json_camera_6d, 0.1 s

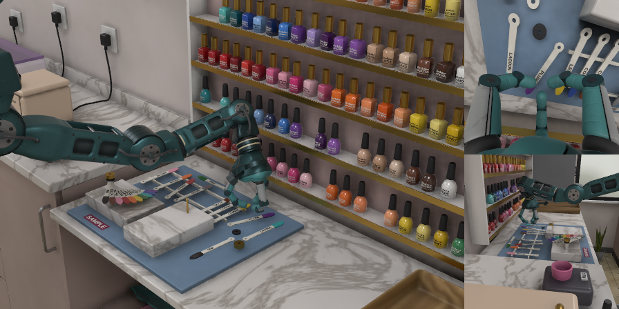R 50 136 1740, 1 91 42, -45 -38 81, 21, tips 0 -19 136, 16 9 136, -17 10 136. Base. Camera 1709, -1 -91 -43
{"arm": {"position": [0.050, 0.136, 1.740], "rotation": [-0.893, 0.198, -0.404, -0.449, -0.376, 0.810], "gripper": 0.021, "thumb": [0.000, -0.019, 0.136], "index": [0.016, 0.009, 0.136], "middle": [-0.017, 0.010, 0.136]}, "base": [0.000, 0.000, 0.000]}

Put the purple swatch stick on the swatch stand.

{"arm": {"position": [0.050, 0.139, 1.742], "rotation": [-0.893, 0.198, -0.404, -0.450, -0.376, 0.810], "gripper": 0.021, "thumb": [0.000, -0.019, 0.136], "index": [0.016, 0.009, 0.136], "middle": [-0.017, 0.009, 0.136]}, "base": [0.000, 0.000, 0.000]}
